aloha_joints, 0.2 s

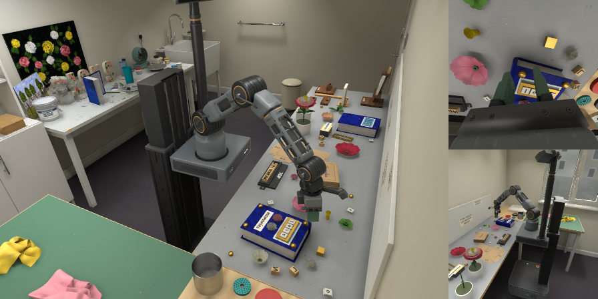R joints 23 45 86 4 43 135, 564 -202 916, 11 0 -99, 33 -94 4, 36. Torso joints 541. Base. Camera 653 -1017 1677, -39 76 -53, 90 43 -5
[0.397, 0.793, 1.504, 0.064, 0.744, 2.359, 0.38, 0.541, 0.000, 0.000, 0.000]

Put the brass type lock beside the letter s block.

[0.444, 0.926, 1.343, 0.101, 0.726, 2.526, 0.38, 0.541, 0.000, 0.000, 0.000]
